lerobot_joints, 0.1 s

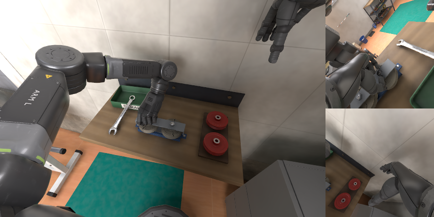R joints 116 36 -74 99 -99 101 -120, 472 -159 1264, 0 0 -100, 100 0 0, 96, tips 15 -12 123, 21 106 124, 4 106 125, -13 107 122, -28 104 102. L joints 95 24 -110 77 118 -105 -149, 427 156 940, 0 0 -100, 94 -34 -1, 15, tips 17 -26 106, 17 -68 107, 6 -43 74, -10 -40 66, -21 -39 59. Torso joints 321. Base. Head 14 46. Camera 82 -2 1415, 66 18 -73, 24 -97 -2
{"right_j1.pos": 115.8, "right_j2.pos": 36.3, "right_j3.pos": -73.7, "right_j4.pos": 99.1, "right_j5.pos": -99.2, "right_j6.pos": 100.7, "right_j7.pos": -120.1, "right_grip.pos": 100, "right_thumb_x.pos": 14.9, "right_thumb_y.pos": -12.0, "right_thumb_z.pos": 123.1, "right_index_x.pos": 21.1, "right_index_y.pos": 105.7, "right_index_z.pos": 124.2, "right_middle_x.pos": 3.9, "right_middle_y.pos": 106.3, "right_middle_z.pos": 125.3, "right_ring_x.pos": -12.5, "right_ring_y.pos": 106.7, "right_ring_z.pos": 121.6, "right_little_x.pos": -28.2, "right_little_y.pos": 104.4, "right_little_z.pos": 102.2, "left_j1.pos": 95.4, "left_j2.pos": 23.8, "left_j3.pos": -110.0, "left_j4.pos": 77.2, "left_j5.pos": 117.6, "left_j6.pos": -104.6, "left_j7.pos": -149.0, "left_grip.pos": 16, "left_thumb_x.pos": 17.3, "left_thumb_y.pos": -25.9, "left_thumb_z.pos": 106.2, "left_index_x.pos": 17.3, "left_index_y.pos": -68.3, "left_index_z.pos": 107.5, "left_middle_x.pos": 6.5, "left_middle_y.pos": -43.3, "left_middle_z.pos": 73.7, "left_ring_x.pos": -9.8, "left_ring_y.pos": -40.4, "left_ring_z.pos": 65.6, "left_little_x.pos": -21.4, "left_little_y.pos": -39.0, "left_little_z.pos": 59.1, "t1.pos": 321.4, "forward.pos": 0.0, "left.pos": 0.0, "turn_left.pos": 0.0, "pan.pos": 14.0, "tilt.pos": 45.9}

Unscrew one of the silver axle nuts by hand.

{"right_j1.pos": 115.8, "right_j2.pos": 36.4, "right_j3.pos": -73.7, "right_j4.pos": 99.1, "right_j5.pos": -99.2, "right_j6.pos": 100.6, "right_j7.pos": -120.1, "right_grip.pos": 100, "right_thumb_x.pos": 14.9, "right_thumb_y.pos": -12.0, "right_thumb_z.pos": 123.1, "right_index_x.pos": 21.1, "right_index_y.pos": 105.6, "right_index_z.pos": 124.2, "right_middle_x.pos": 3.9, "right_middle_y.pos": 106.3, "right_middle_z.pos": 125.3, "right_ring_x.pos": -12.6, "right_ring_y.pos": 106.7, "right_ring_z.pos": 121.6, "right_little_x.pos": -28.2, "right_little_y.pos": 104.3, "right_little_z.pos": 102.2, "left_j1.pos": 95.4, "left_j2.pos": 23.8, "left_j3.pos": -110.0, "left_j4.pos": 77.2, "left_j5.pos": 117.6, "left_j6.pos": -104.5, "left_j7.pos": -148.8, "left_grip.pos": 9, "left_thumb_x.pos": 17.3, "left_thumb_y.pos": -30.9, "left_thumb_z.pos": 106.2, "left_index_x.pos": 17.3, "left_index_y.pos": -63.3, "left_index_z.pos": 107.5, "left_middle_x.pos": 6.5, "left_middle_y.pos": -43.3, "left_middle_z.pos": 73.8, "left_ring_x.pos": -9.9, "left_ring_y.pos": -40.3, "left_ring_z.pos": 65.1, "left_little_x.pos": -21.4, "left_little_y.pos": -39.2, "left_little_z.pos": 58.9, "t1.pos": 321.4, "forward.pos": 0.0, "left.pos": 0.0, "turn_left.pos": 0.0, "pan.pos": 14.0, "tilt.pos": 45.9}
